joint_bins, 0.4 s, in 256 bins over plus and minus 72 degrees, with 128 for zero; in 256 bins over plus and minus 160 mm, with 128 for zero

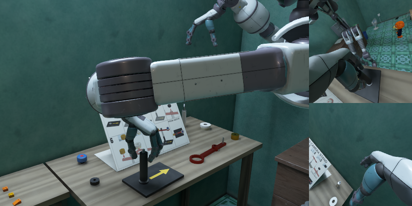R joints 81 72 -25 124 -106 96 -140, 592 -382 467, 0 0 -100, 100 0 0, 119, tips 21 -14 152, 34 130 154, 9 130 155. L joints 111 54 -105 105 118 -88 -112, 544 252 127, 0 2 -100, 93 37 1, 40, tips 21 -28 153, 34 -87 155, 8 -88 155. Torso joints 476. Camera 33 1042 627, 48 -82 -31, -86 -51 1

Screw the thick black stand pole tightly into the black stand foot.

128 128 128 128 128 128 128 255 128 128 128 128 128 128 128 128 128 127 148 127 141 125 175 192 69 128 123 128 128 133 128 129 132 128 128
